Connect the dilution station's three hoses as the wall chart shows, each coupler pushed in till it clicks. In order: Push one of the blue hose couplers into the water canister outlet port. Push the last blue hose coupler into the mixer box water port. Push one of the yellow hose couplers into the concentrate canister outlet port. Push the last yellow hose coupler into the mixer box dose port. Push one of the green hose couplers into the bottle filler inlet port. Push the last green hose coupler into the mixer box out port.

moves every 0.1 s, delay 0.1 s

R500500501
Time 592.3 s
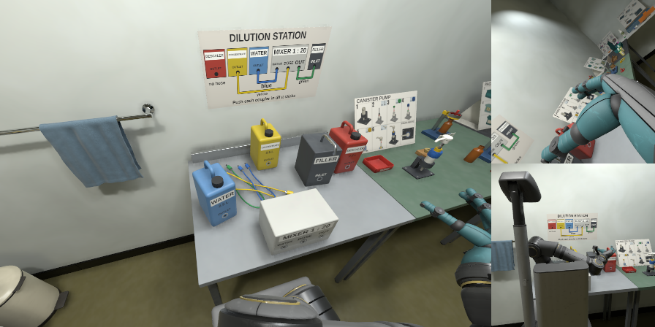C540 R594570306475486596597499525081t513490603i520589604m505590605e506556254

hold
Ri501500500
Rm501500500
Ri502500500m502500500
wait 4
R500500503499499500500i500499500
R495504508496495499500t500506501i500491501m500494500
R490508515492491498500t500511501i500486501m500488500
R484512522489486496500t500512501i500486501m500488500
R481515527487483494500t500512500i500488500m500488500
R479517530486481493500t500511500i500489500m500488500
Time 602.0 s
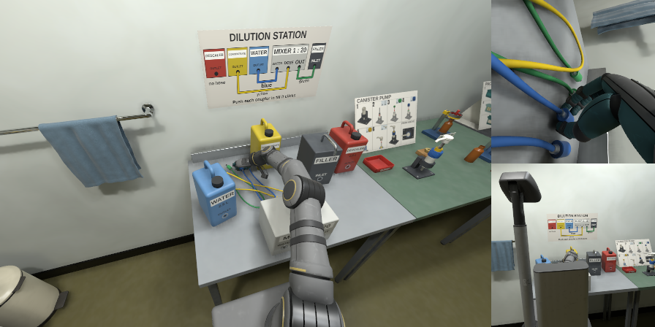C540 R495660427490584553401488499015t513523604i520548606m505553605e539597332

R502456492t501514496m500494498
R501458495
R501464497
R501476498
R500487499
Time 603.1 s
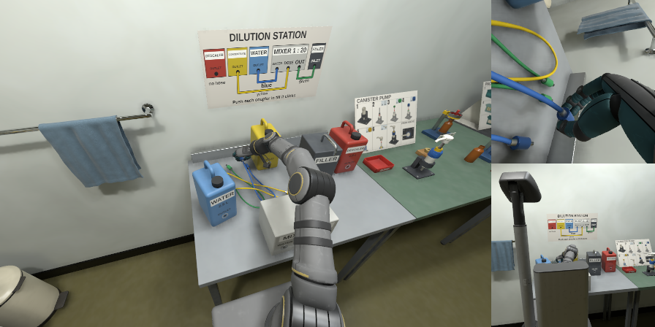C540 R496642424490584553401488499014t513524604i520548605m506553605e540585328

R503448490504500501500
R503437490507500503500
R502431491511500504500
R502428491513500505500
R501427492514500505500
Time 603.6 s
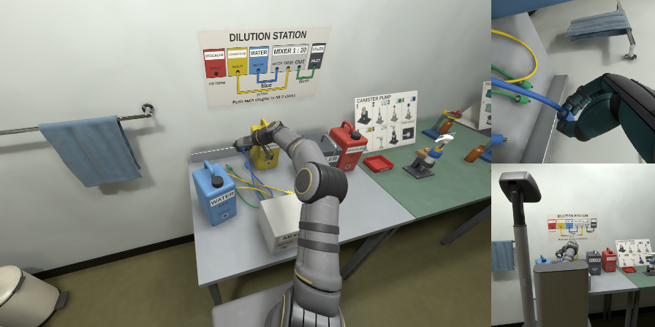C540 R497624421488581558401486499014t513524604i520548605m506553605e541575321

R501427493514500505500
R501428493514499505500t502516496i498490497m499494498e500478477
R501427493515499505500t502518494i498489496m499493497
R502427492515500506500t502519494i498488496m499492497
R504427491515500506500t502519493i498487495
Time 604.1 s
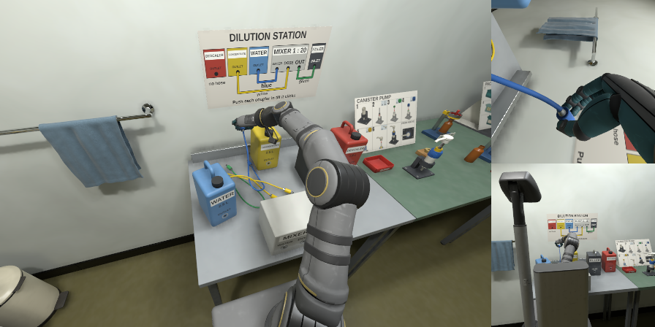C540 R497595419483567572402480495013t513525604i520548606m505552605e543565311

R506428491515500506500
R507428491515500505500t501513496i497491496m500496498
R508429491515500506500t501515495i496490496m500494498
R510428491515500506500t502517494i496489495m500494497
R511429491515500506500t502519493i497488495m500493497
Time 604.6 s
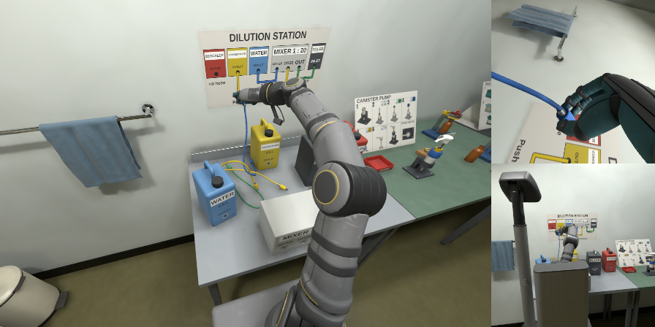C540 R499566416478549584404474491013t513525604i520548606m505552604e543560304

R512429490515500505500
R514429490515500505500m500494498
R515430490514500505500
R515433491514500506500
R514439492513500505500
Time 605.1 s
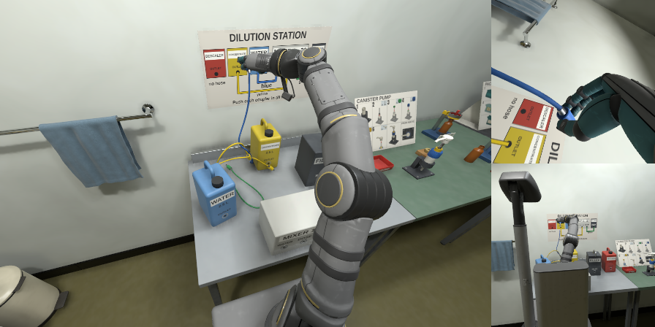C540 R504537412476530592406470485012t513525604i520548606m505551604e543559302

R512448493511500504500
R510459494509500503500
R507473496
R504486498503500502500
hold
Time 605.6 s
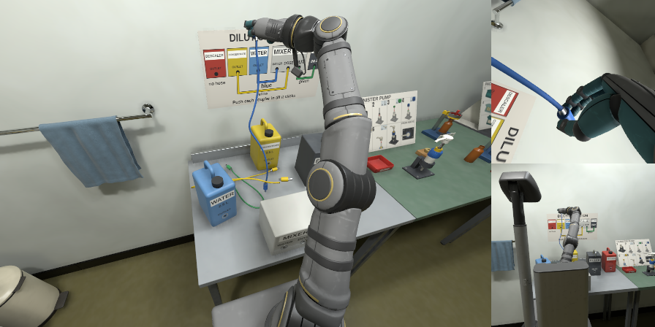C540 R508517409474515595407468480012t513525604i520548606m505552604e541563309

hold
hold
hold
hold
hold
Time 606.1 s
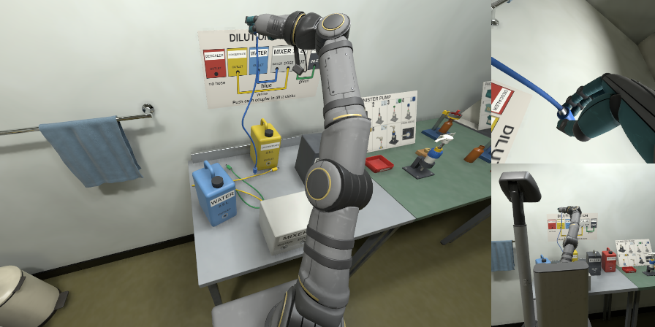C540 R509516409474514596408467480012t513525604i520548606m505552604e541563309

hold
hold
hold
hold
hold
